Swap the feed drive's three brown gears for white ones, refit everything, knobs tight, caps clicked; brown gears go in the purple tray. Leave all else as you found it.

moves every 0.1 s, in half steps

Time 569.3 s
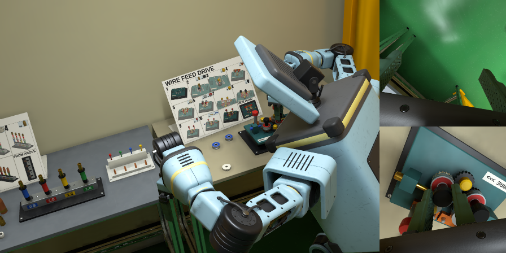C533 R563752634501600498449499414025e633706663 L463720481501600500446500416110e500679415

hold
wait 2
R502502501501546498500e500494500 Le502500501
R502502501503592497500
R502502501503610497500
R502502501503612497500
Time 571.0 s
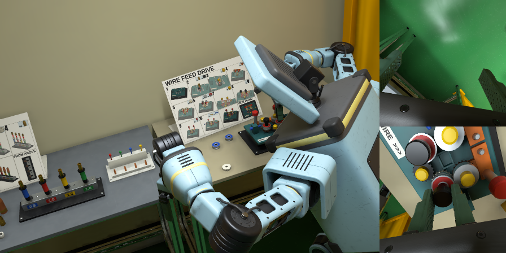C533 R563753634501600499503501600024e634704663 L463719481500600500446500416110e500680415

R500502500501610496500
R502502501503612497500e498494499 Le502500501
R502502501503612497500
R500502503503612497500
R500502503503612497500
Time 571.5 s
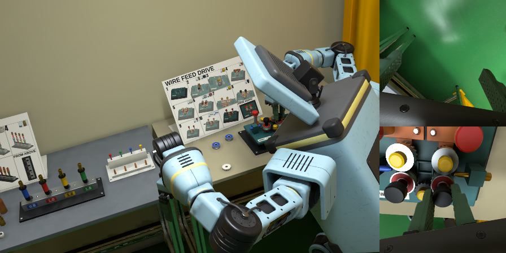C533 R563753634500600498588501548024e634704663 L463719481500600500446500416110e500680415

R502502501504610495500e497494500
R502502501502610494500
R502502501501612496500
R502502501501612496500
R502502501501604496515e496494499
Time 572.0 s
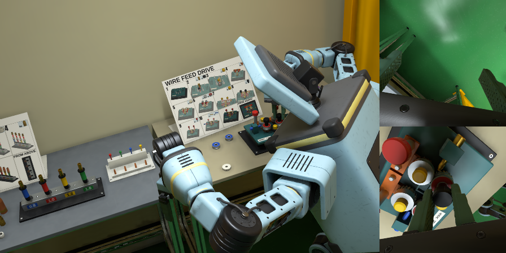C533 R563753634500600499586500449024e634704663 L463720481500600500446500416110e500680415

R502502501501564496509
R500500500500522497500
hold
R500500500498492499500
R500500500500454500500
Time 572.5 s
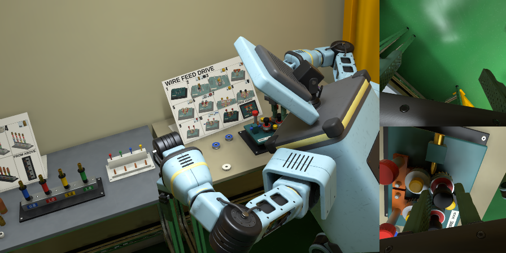C533 R563753634501600498569498428033e634703663 L463719481500600500446500416110e500680415

R500500500499412502500
R500500500499392502500
R499500502499390502500e500498500
R500500500499390502500
R500500500499388502500
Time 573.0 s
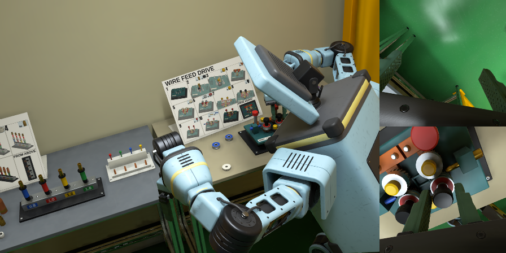C533 R563753634501600499599499513033e633703663 L463719481500600500446500416110e500680415

R500500500499388502500
R500500500499390502500e503498500
R500500500497390503500
R500500500497388503500
R502500501499388502500
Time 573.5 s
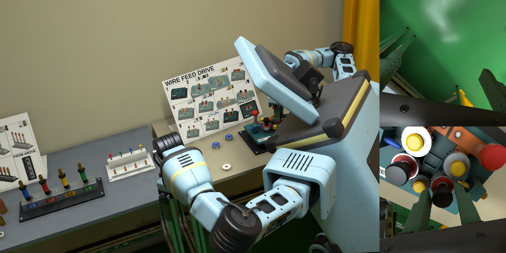C533 R563753634501600499539501592033e634704663 L463720481500600500446500416110e500680415

R500500500499390502500e501496498
R500500500499390502500
R500500500499388502500
R500500500499388502500
R500500500499390502500
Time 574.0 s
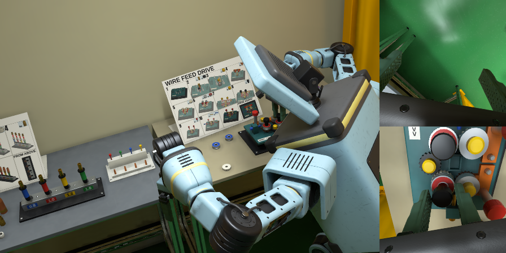C533 R563753634501600499440501580033e634704663 L463719481500600500446500416110e500680415

R500500500499390502500e500498497
R500500500497390500500
R498500499497390500500
R500500500499388502500
R500500500497388503500e503502500
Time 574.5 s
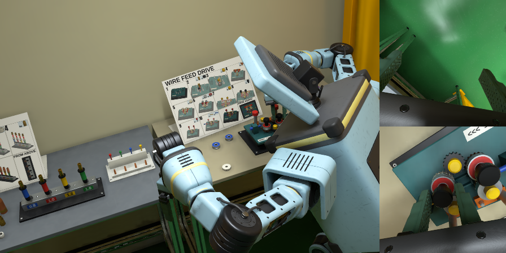C533 R563753634501600499401501489033e633705663 L463720481500600500446500416110e500680415

R500500500497390503500
R500502500499390502500
R500500500499396502500e497498500
R500498500500434500500
hold
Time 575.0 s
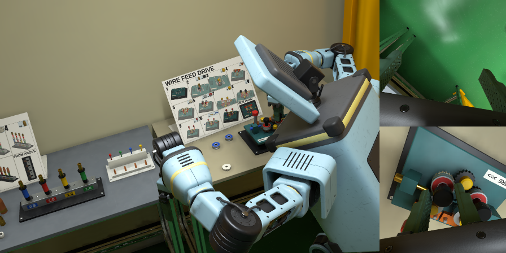C533 R563753634501600499447499415033e634705663 L463719481500600500446500416110e500680415

R500502500500496500500
R500500500500500500467
hold
hold
hold
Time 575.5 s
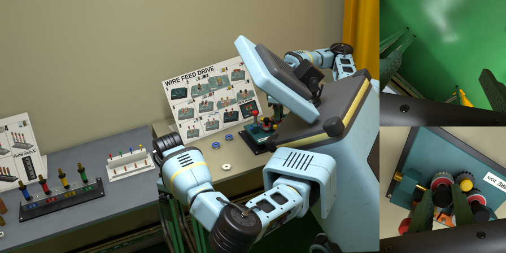C533 R563753634501600499449499414024e633705663 L463720481501600500446500416110e500680415

hold
hold
R500500500500546500500
R500500500501592498500
R500500500501610498500
R502500501503612497500e500494500 Le502500501
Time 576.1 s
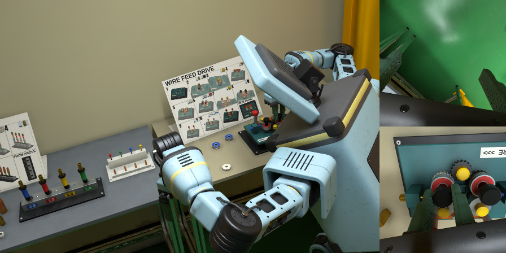C533 R563753634500600498407499463024e634706663 L463719481500600500446500416110e500680415

R502500501503612497500
R502500501503610497500
R502500501501610496500
R502500501501612496500e494494501 Le500502500
R502500501501612496500
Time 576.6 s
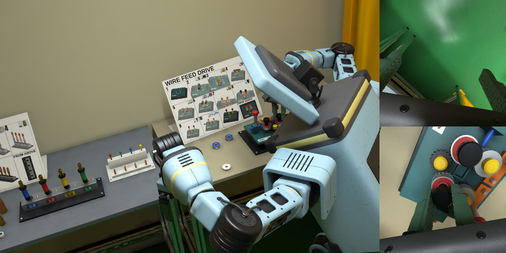C533 R563753634499600499421500561024e634705663 L463720481501600500446500416110e500680415

R502500501501610496500
R502500501501610496500
R500500500501612496500e493494499
R500500500501612496500
R500500500501612496500
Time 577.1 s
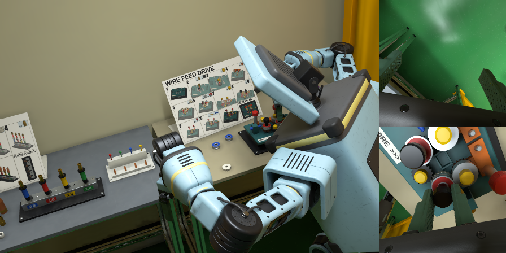C533 R563753634501600499513501599024e634704663 L463719481500600500446500416110e500680415

R502500501500612497500e498496499
R502500501500610497500
R502500501503610497500
R502500501503612497500
R502500501501612496500e497494500 Le502500501
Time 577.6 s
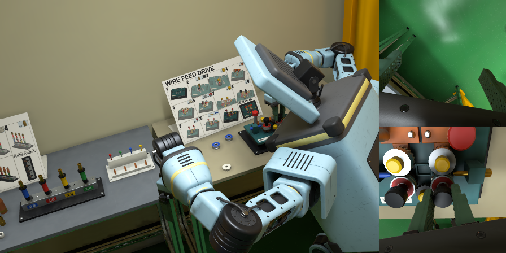C533 R563753634500600498592501539024e634704663 L463720481501600500446500416110e500679415

R502500501501610496500
R502500501502610494500
R502500501502612494500
R502500501502612494500e497494500
R502500501501604496515
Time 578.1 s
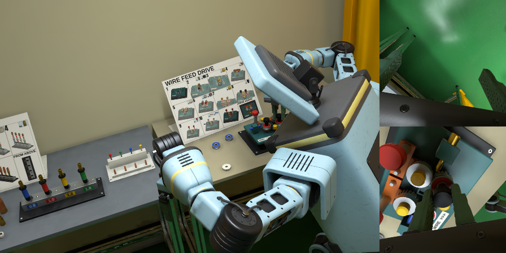C533 R563753634500600499580499440024e634703663 L463720481501600500446500416110e500679415

R502500501501564496509
R502500501500522497500
hold
R500500500500492500500
R500500500500454500500
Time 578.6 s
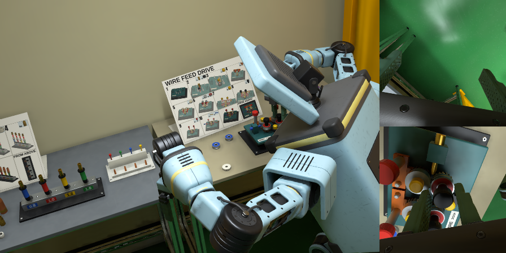C533 R563753634501600499572499431033e634703663 L463719481500600500446500416110e500679415

R500500500500414500500
R500500500499394502500e498496499
R500500500499390502500
R500500500499390502500
R500502500499390502500
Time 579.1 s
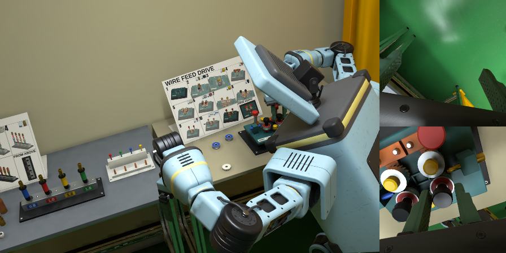C533 R563753634501600499597499522033e634703663 L463719481500600500446500416110e500679415

R500500500499392502500
R500500500499392502500e501498498
R500500500499390502500
R500500500499390502500
R500500500497390500500
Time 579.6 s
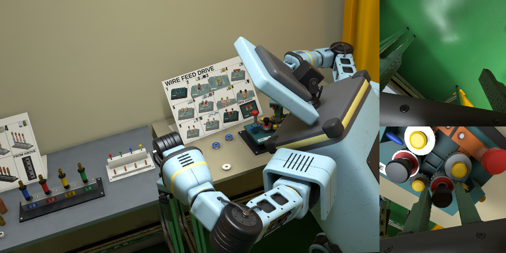C533 R563753634501600499532500595033e633704663 L463719481501600500446500416110e500680415

R500500500497390500500e500498500
R500500500497390503500
R500500500497390503500
R500502500499392502500
R498500499499392502500e500498500
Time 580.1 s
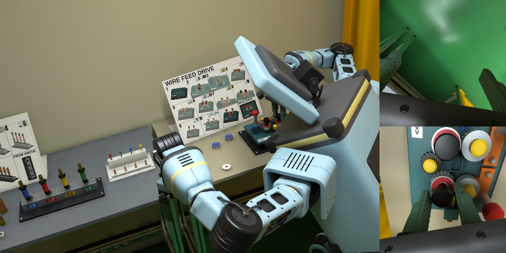C533 R563753634501600499435501576033e634705663 L463719481500600500446500416110e500679415

R500500500499390502500 Le497506500
R500500500499390502500e501500498
R500500500499390502500
R500498500497390503500
R500500500497390500500
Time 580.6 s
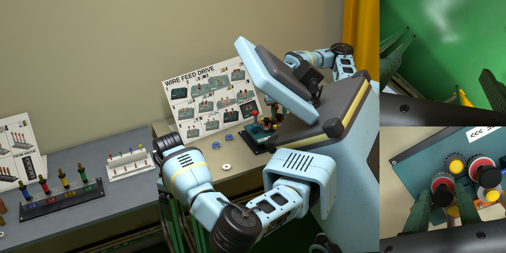C533 R563753634500600499401500484033e634705663 L463719481500600500446500416110e500680415

R500500500499390502500e499498502
R500500500499390502500
R500500500499392502500
R500502500499392502500
R500500500499398502500e500496500 Le502500501
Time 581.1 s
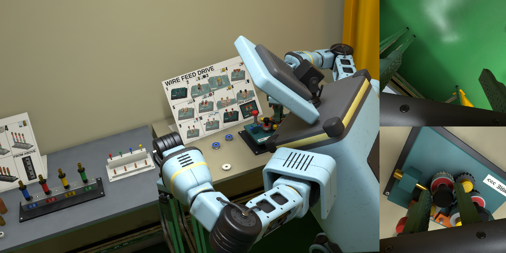C533 R563753634501600499462499407033e634706663 L463720481501600500446500416110e500680415

R500500500499436502500
R500498500500476500500
hold
R500500500500500500467
hold
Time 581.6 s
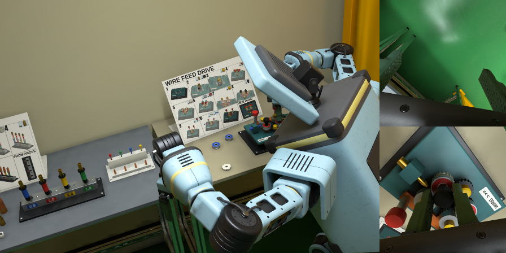C533 R563753634501600498481499402025e634705663 L463719481500600500446500416110e500680415

hold
hold
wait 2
R500500500501546498500
R500500500501594498500
R500500500501610498500
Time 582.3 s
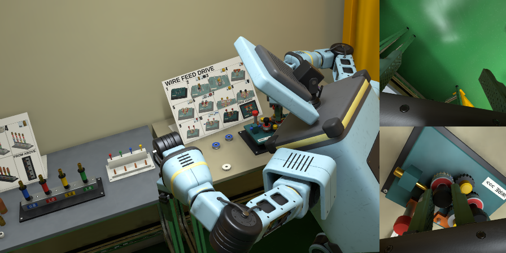C533 R563753634500600498449499414024e634705663 L463719481500600500446500416110e500680415

R502500501503610497500e499496502
R502500501503610497500
R502500501503612497500
R502500501503612497500e497496500 Le502500501
R502500501501610496500
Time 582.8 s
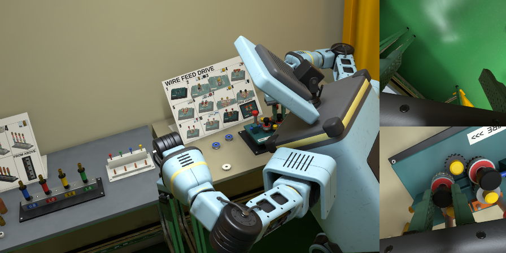C533 R563753634499600499400499500024e634705663 L463720481501600500446500416110e500679415

R502500501501610496500
R502500501502612494500
R502500501502612494500e493494499
R502500501501612496500 Le497504500
R502500501501610496500
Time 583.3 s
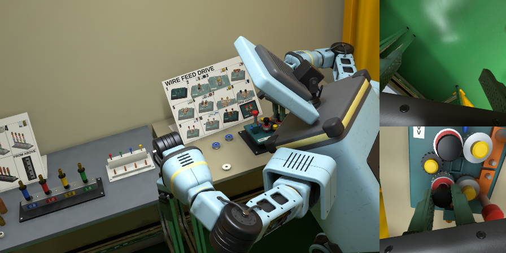C533 R563753634500600499450500586024e634704663 L463719481500600500446500416110e500680415

R502500501501610496500
R502500501501612496500e498494499
R502500501500612497500
R502500501500610497500
R502500501501610496500
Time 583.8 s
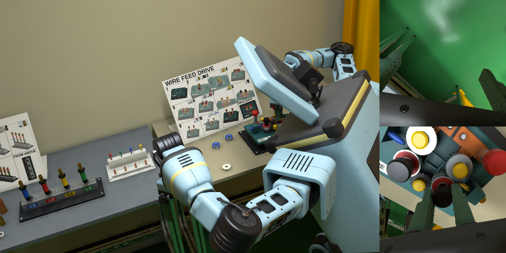C533 R563753634500600499549501587024e634704663 L463720481501600500446500416110e500680415

R502502501501612496500e498492499
R502502501501612496500
R502502501503612497500
R502502501503612497500
R500500503503614497500
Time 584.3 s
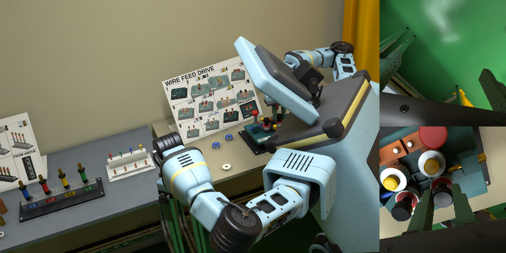C533 R563753634501600499600499504025e634704663 L463720481500600500446500416110e500680415

R502500501501608496500e500496500
R500500500501568498500
R500500500501526498500
hold
hold
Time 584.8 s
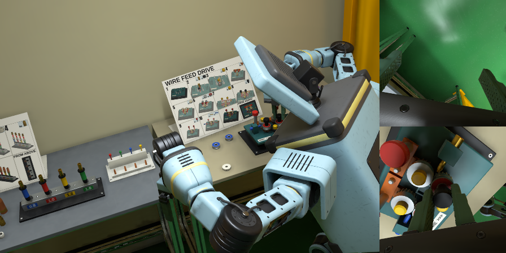C533 R563753634501600499589498455024e634703663 L463720481500600500446500416110e500680415

R500500500500502500514
R500500500500502500509
hold
hold
R500498500
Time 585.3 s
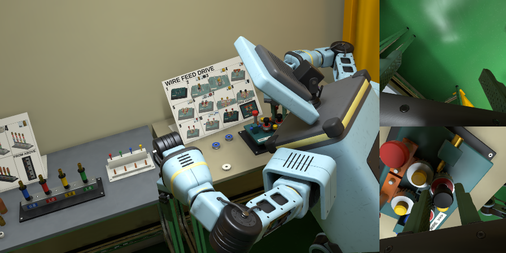C533 R563753634501600499589499454033e634703663 L463720481500600500446500416110e500680415

R500484500
R498468499
R488460496500496500500
R473464492500490500500
R452480487500484500500
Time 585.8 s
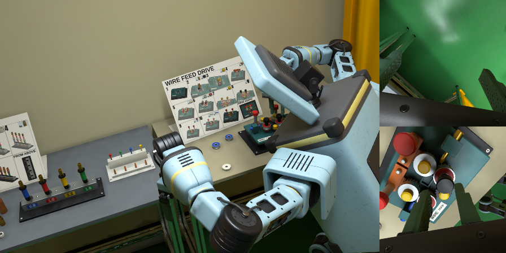C533 R560746633501600499590499457033e630700663 L463719481500600500446500416110e500680415

R435496482502482501500e432476505
R444508483502482501500
R465512490502484501500
R484510495
hold
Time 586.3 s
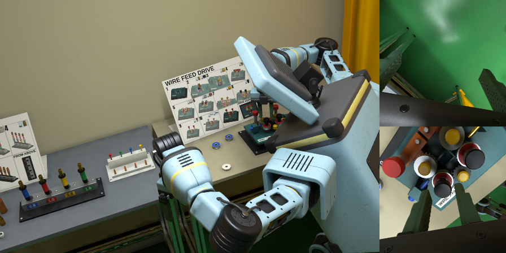C533 R548747630501600500596499470033e617697664 L463720481500600500446500416110e500680415

hold
hold
R501514498500498500500
R501528498
R500528500
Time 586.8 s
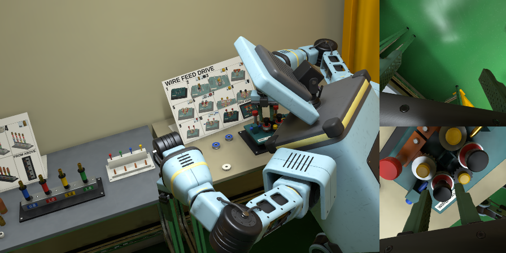C533 R549751630500600500596499471033e617699664 L463719481500600500446500416110e500680415

R500518500
R500510500
hold
hold
R500500500500500500467
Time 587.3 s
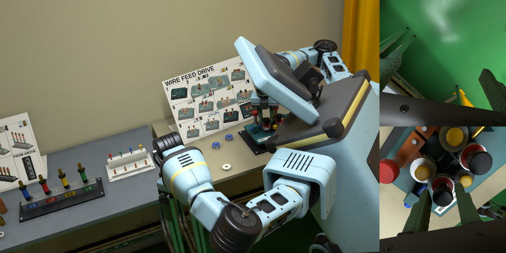C533 R548753630500600500596500471032e617700664 L463719481500600500446500416110e500680415

hold
hold
hold
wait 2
R500500500499456502500
R500500500499410502500
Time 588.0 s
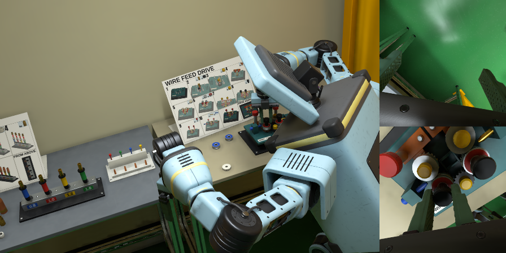C533 R548753630500600500600500493024e617700664 L463720481500600500446500416110e500680415

R500500500500392500500e500498500
R500498500499390502500
R500498500499390502500
R500498500499392502500
R500498500499392502500e504502501
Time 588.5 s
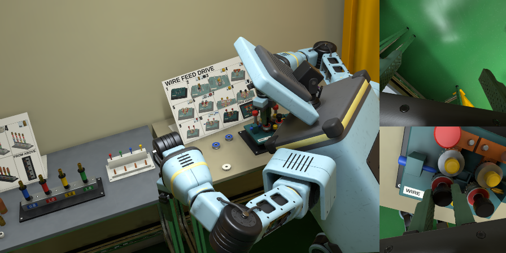C533 R548752630500600501558499581024e617701665 L463719481500600500446500416110e500680415

R500498500499392502500
R500498500497390500500
R500498500497390500500
R500498500497392500500e503502500
R500498500498392499500
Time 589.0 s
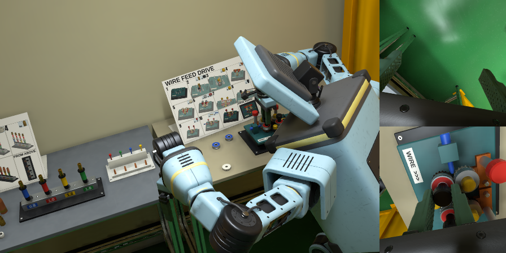C533 R548752630500600501461499592024e616702665 L463719481500600500446500416110e500680415

R500498500498392499500
R500498500498392499500e502502501
R500498500498392499500
R500498500498390499500
R500498500498390499500e502500501
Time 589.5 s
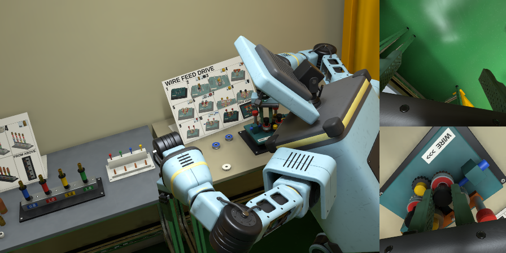C533 R548752630499600501401499515024e617704665 L463720481500600500446500416110e500680415

R500498500498392499500
R500498500498392499500
R500498500498390499500e497502500
R500498500500390500500
R500498500500392500500
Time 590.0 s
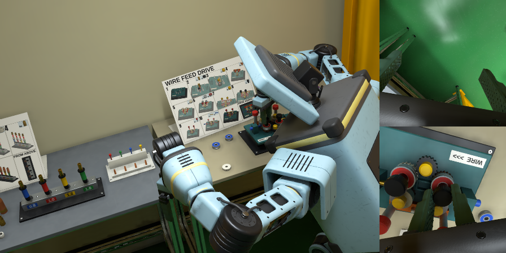C533 R549752630499600500435500424024e617704665 L463720481501600500446500416110e500680415

R500498500500392500500e496502499
R500498500500390500500
R500498500500390500500e500498500
R500498500500400500515
R498498499500438500509
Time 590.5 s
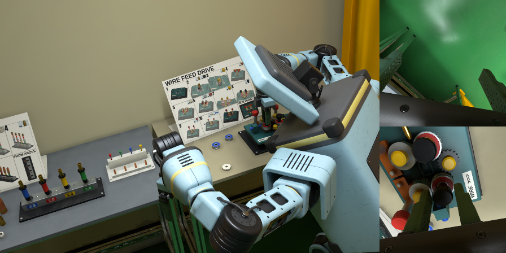C533 R548752630499600500525500403039e617705665 L463719481500600500446500416110e500680415

R500500500500476500500
hold
R500502500500508500500
R500500500500546500500
R500500500500586500500
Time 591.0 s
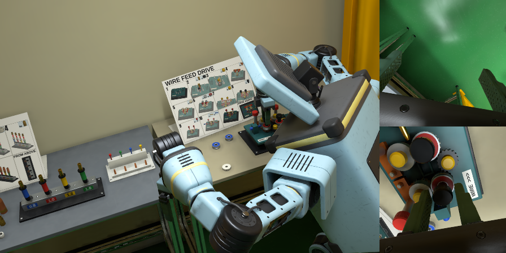C533 R548752630499600500507500400033e617705665 L463720481500600500446500416110e500680415

R500500500500606500500e498492499
R500500500500608500500
R500500500500608500500
R500500500498610499500e500494500
R500500500500610500500
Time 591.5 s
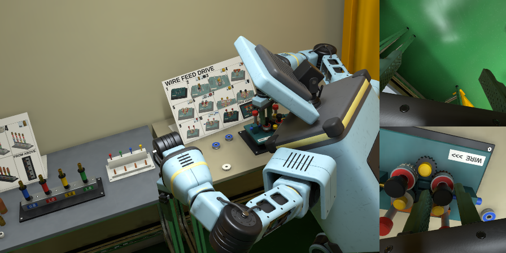C533 R548752630500600500418500442033e617704665 L463719481500600500446500416110e500680415

R500500500500608500500
R500500500500608500500
R500500500500610500500e500494500
R500500500500608500500
R500500500500608500500
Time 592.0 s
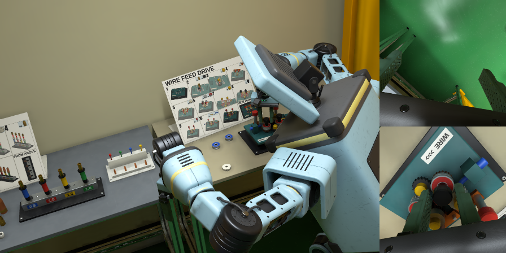C533 R548752630500600500408500539033e617703665 L463719481500600500446500416110e500680415

R500500500500608500500e500494500
R500500500500608500500
R500500500500610500500
R500500500501610498500e500494500 Le502500501
R500500500501608498500
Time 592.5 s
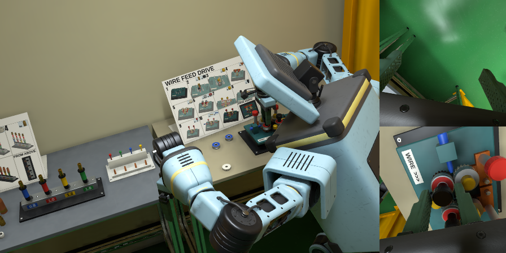C533 R548752630500600500485500599033e617702665 L463720481501600500446500416110e500679415

R500500500500608500500
R500500500500608500500e501494498
R500500500500608500500
R500498500500608500500
R501500498500610500500
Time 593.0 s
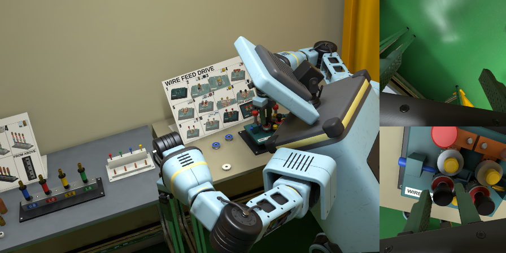C533 R548752630500600500576500565033e617701665 L463719481501600500446500416110e500679415

R500500500501610498500e498492499
R500500500501602498500
R500500500500562500500
R500500500500522500500
hold
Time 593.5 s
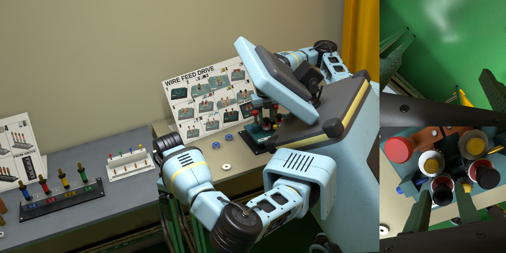C533 R548752630500600500599500511033e617700664 L463719481500600500446500416110e500680415

R500500500500500500467
hold
hold
hold
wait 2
R500500500500454500500
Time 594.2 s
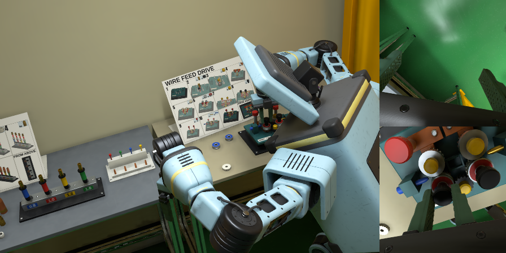C533 R548752630500600500599500511024e617700665 L463719481500600500446500416110e500680415

R500500500500408500500e500498500
R500500500500392500500
R500500500500392500500
R500500500500392500500
R500500500499392502500e498504499
